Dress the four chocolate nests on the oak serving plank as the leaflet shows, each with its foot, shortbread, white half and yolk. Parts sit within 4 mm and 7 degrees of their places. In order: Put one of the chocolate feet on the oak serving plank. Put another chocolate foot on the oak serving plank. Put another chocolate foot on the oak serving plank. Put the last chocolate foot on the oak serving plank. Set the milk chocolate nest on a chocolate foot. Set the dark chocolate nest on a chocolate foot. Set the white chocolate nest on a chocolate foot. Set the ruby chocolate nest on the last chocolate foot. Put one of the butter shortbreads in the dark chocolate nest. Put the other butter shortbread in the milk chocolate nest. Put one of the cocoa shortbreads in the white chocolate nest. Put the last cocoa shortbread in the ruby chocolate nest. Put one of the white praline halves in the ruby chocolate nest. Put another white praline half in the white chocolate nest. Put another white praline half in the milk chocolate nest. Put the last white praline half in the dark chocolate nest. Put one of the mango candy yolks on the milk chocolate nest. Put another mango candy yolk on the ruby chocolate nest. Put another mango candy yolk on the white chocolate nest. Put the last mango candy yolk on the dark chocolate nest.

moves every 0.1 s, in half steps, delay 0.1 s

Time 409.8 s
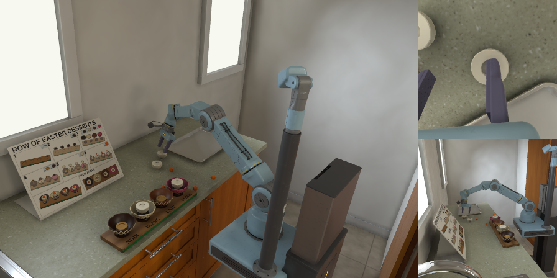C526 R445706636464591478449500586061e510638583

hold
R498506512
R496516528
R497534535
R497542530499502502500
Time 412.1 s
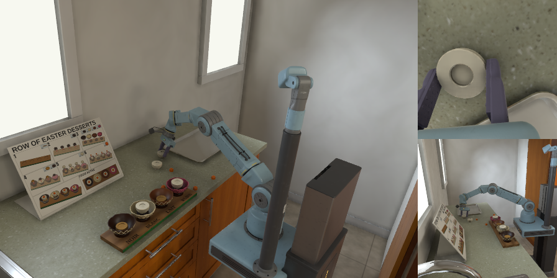C526 R444716642463590478449500586051e508647589

R507452463
R510450439
R511452417500498500500
R513460405500496500500
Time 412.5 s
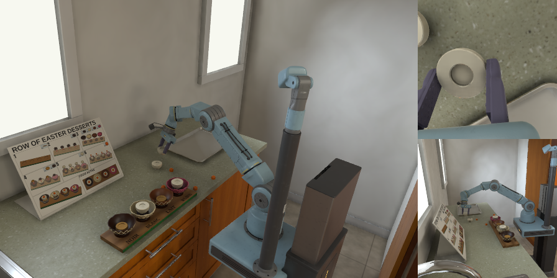C526 R446707634463590478449500586051e510637583

R516470399
R517476398499496497500
R515480397
R515482397500496500500
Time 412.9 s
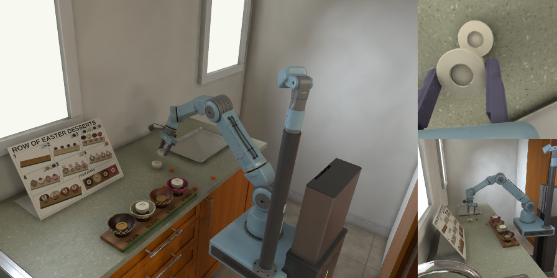C526 R449700613463590478447500585051e515620567

R515484397
R516484395
R516486395499496497500
R516486395
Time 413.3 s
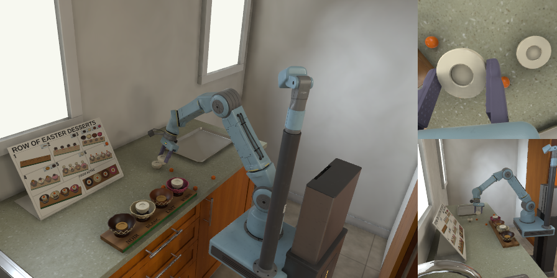C526 R452697590463590477446499584051e521609553

R515486397500496500500
R516486395500496500500
R516488395
R516492395498498499500
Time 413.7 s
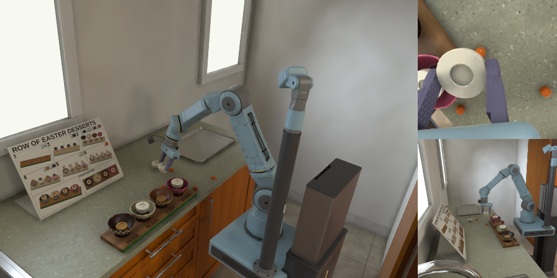C526 R455694568464590476444499583051e528602541

R515498397500496500500
R515504401
R513512414
R511518433498498499500
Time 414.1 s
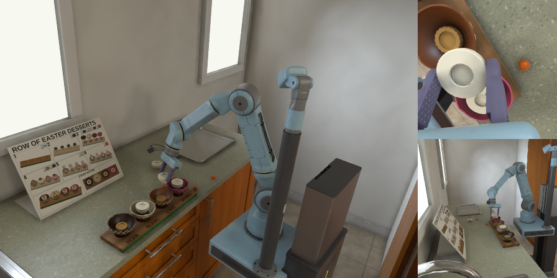C526 R458693545465591476442499581051e535598532

R507522463
R502520483
R500512496
R500504500
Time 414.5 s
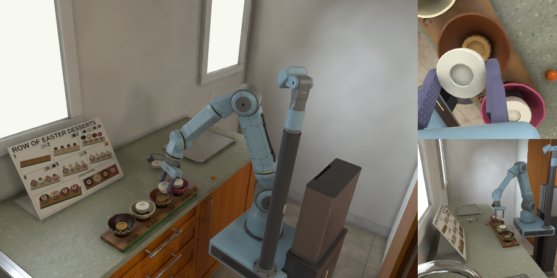C526 R460698535466591475441500581051e535597529

hold
hold
R489512499
R479524498499500502500
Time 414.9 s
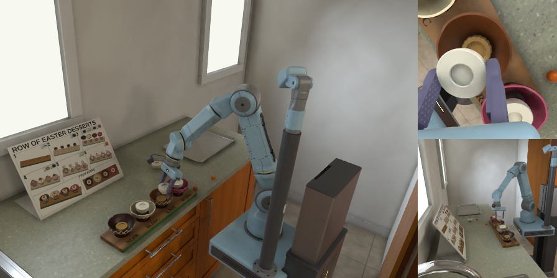C526 R460698535465590475441500581051e535597529

R481530497
R494528499
R498520499
R500514500
